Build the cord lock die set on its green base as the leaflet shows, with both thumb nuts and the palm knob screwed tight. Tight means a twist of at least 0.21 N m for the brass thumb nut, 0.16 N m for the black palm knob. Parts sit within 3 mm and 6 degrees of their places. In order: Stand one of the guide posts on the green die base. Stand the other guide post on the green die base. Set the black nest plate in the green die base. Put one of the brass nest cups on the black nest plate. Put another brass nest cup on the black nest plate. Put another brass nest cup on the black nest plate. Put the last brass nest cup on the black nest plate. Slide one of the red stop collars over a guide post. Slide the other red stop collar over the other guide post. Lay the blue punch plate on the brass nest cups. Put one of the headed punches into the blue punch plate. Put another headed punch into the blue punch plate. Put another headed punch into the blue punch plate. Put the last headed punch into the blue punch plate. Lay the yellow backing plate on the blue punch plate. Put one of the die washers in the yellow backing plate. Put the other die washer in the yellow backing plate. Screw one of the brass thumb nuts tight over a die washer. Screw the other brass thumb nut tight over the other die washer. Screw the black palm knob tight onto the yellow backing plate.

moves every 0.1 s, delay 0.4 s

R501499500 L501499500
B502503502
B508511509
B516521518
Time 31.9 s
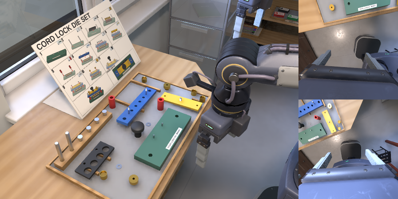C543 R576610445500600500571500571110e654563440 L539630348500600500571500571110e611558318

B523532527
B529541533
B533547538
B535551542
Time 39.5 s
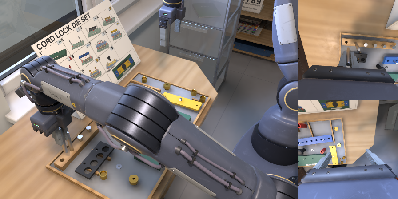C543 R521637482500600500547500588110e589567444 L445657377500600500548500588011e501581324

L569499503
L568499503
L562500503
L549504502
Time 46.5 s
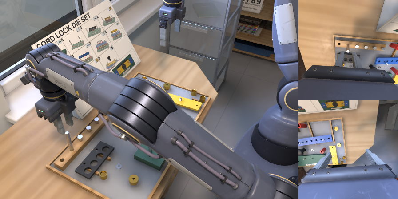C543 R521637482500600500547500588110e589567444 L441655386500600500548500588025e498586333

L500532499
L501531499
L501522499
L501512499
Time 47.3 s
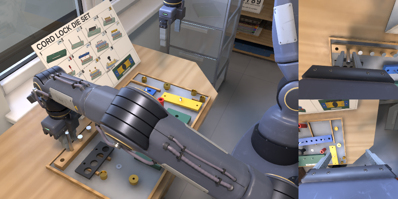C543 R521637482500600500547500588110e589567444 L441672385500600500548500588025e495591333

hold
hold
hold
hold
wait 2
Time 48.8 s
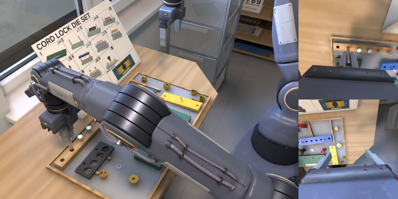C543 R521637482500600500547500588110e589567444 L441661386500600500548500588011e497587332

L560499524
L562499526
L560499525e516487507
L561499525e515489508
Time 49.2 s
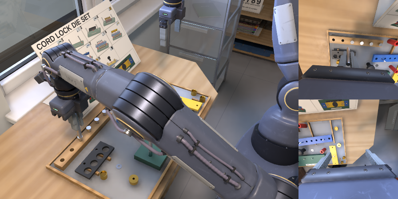C543 R521637482500600500547500588110e589567444 L454657391500600500548500588011e503580332

L562499526
L562499525
L563498526
L562499525
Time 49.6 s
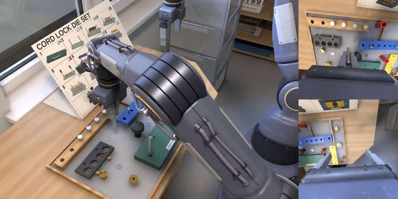C543 R521637482500600500547500588110e589566444 L480657403500600500548500588011e511573335

L559499525
L555500523
L541506516
L527512510
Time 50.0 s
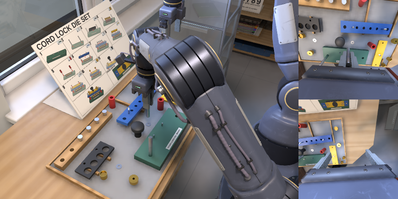C543 R521637482500600500547500588110e589566445 L506657414500600500548500588011e519570342

L513513504
L504510500
L501506499
hold
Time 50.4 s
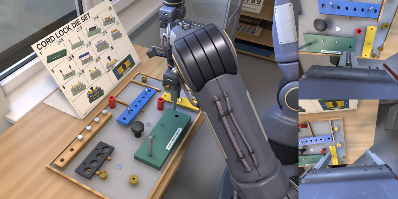C543 R521637482500600500547500588110e589566445 L525659422500600500548500588011e525570349

hold
hold
hold
hold
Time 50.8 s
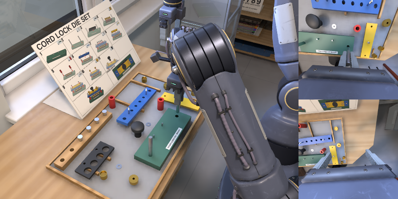C543 R521637482500600500547500588110e589566445 L526663422500600500548500588011e525571351

L499499498
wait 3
L500503498
L500508498
L500510499
L500509499
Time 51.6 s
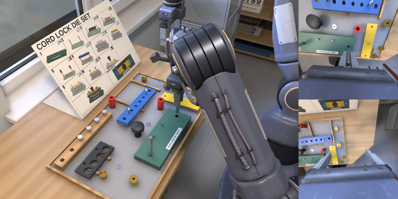C543 R521637482500600500547500588110e589566445 L525663422500600500548500588011e525571351

L500507499
L500506499
L500507499
L500508498
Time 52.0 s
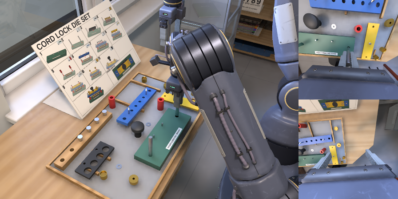C543 R521637482500600500547500588110e589566445 L525667422500600500548500588011e524572352

L500507498
L500504498
L500501498
hold
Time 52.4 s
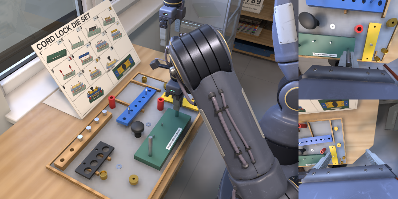C543 R521637482500600500547500588110e589566445 L525670422501600500548499588011e524573353

hold
L500500498499501501514
L500500498499501501511
hold
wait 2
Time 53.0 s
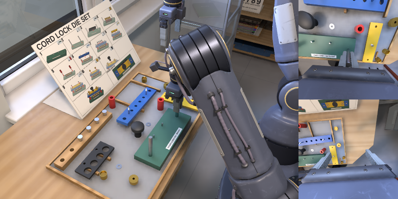C543 R521637482500600500547500588110e589566445 L525671422501600501548499588011e524573354

hold
L501496500
L501490500
L501478499e499496491
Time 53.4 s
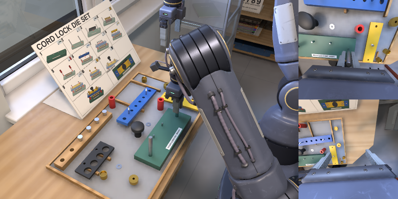C543 R521637482500600500547500588110e589566445 L525671422500600500549500587022e524573354

L501465499
L499463498500499500540
L499473498500499500540
L491485493500494500540
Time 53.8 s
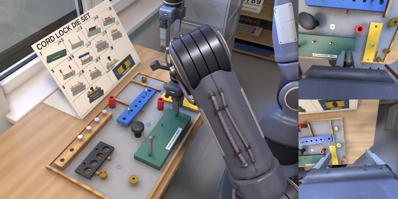C543 R521637482500600500547500588110e589567445 L525669422500600500549501587022e524572352

L480494485500486500540
L466499476500477500528
L455499468500469500500
L449499464500465500500
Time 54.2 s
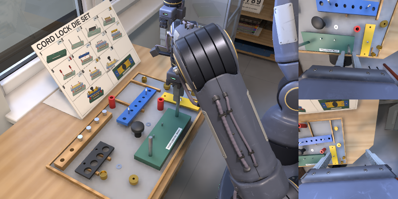C543 R521637482500600500547500588110e589567445 L525656421500600500548500588032e525569347

L448499463500463500500
L448500463500463500500
L447499463500463500500
L448501464500465500500
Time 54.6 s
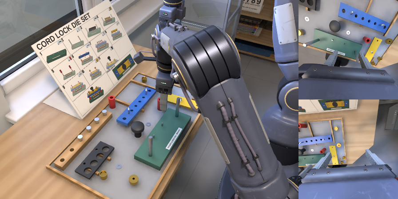C543 R521637482500600500547500588110e589567445 L509655411500600500513500599067e523567338

L448504463500464501500
L449513464500464501500
L451523466500466501500
L459531471500472500500
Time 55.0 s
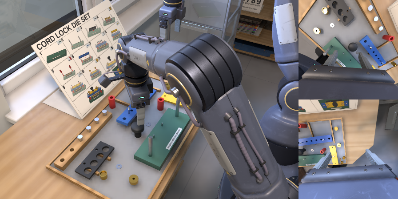C543 R521637482500600500547500588110e589567445 L487655396501600500460500591067e520566331

L473532481500482501500e481515503
L487526490500490501500
L495517495
L500507499
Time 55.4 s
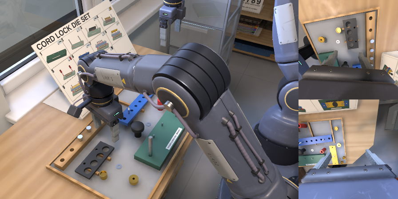C543 R521637482500600500547500588110e589567444 L465662381500600500420500560067e514571331

hold
hold
hold
hold
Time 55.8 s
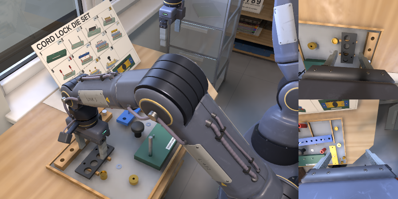C543 R521637482500600500547500588110e589567444 L459672377500600500412500548067e510574332

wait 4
L501503500
L502507500
L502515499
L501520499
L500517499
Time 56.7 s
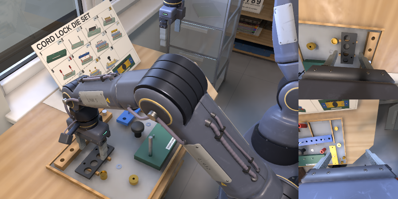C543 R521637482500600500547500588110e589567444 L460672377500600500413500549067e510574332

L500510499
L501504499
hold
hold
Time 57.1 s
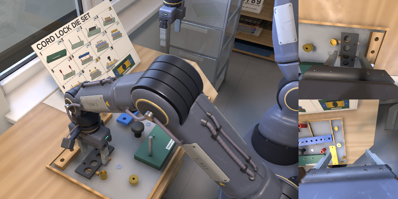C543 R521637482500600500547500588110e589567444 L460679377500600500413500549067e508576334

L500499499500500500460
L500499499500500500460
L501499500500500500460
hold
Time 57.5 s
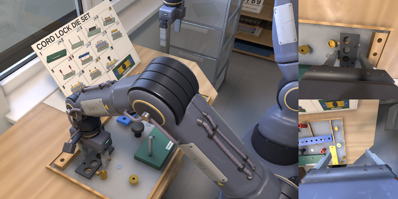C543 R521637482500600500547500588110e589567444 L460681377500600500413500549067e507577334

L501499499500500500460
L500499499500500500490
L500499499500500500490
L501500500500500500490
hold
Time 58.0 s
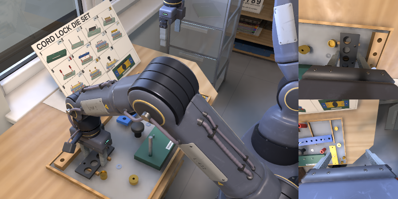C543 R521637482500600500547500588110e589567444 L460681377500600500413500549054e507577334

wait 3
L501494499
L502486500
L505470502
L512458505
L525450511
L538451517
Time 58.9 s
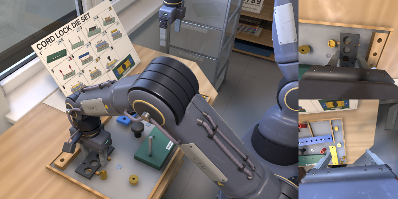C543 R521637482500600500547500588110e589567444 L460680377500600500413500549054e508576334

L545460520
L547473521
L549485522
L549494522
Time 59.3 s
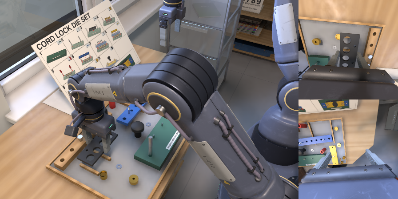C543 R521637482500600500547500588110e589567444 L468662381500600500413500549054e519567330

L547499522
L547501522
L545506520
L539512517e505500511
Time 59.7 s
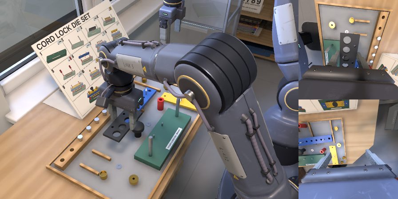C543 R521637482500600500547500588110e589567445 L488652390500600500413500549054e528562330

L528522512
L514531505
L505534501
L501530500
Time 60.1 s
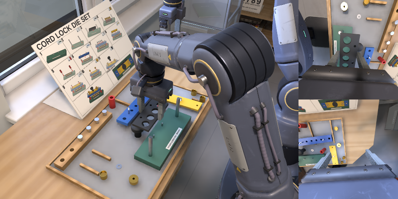C543 R521637482500600500547500588110e589567445 L507654399500600500413500549054e532561334

L500520499
L500511499
hold
hold
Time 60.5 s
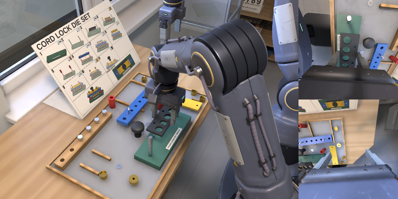C543 R521637482500600500547500588110e589567445 L512667402500600499413500549054e530564341

hold
hold
L501504498
L500508498
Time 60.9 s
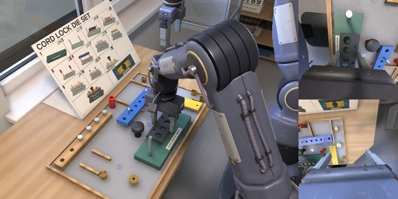C543 R521637482500600500547500588110e589567444 L512671402500600500413500549054e530565343

L500509498
L500508498
L500507499
L500506499
L501504499
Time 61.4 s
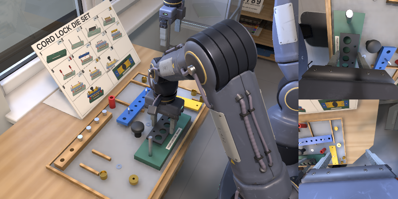C543 R521637482500600500547500588110e589567445 L512674402500600500413500549054e529565344

hold
hold
hold
L500501499
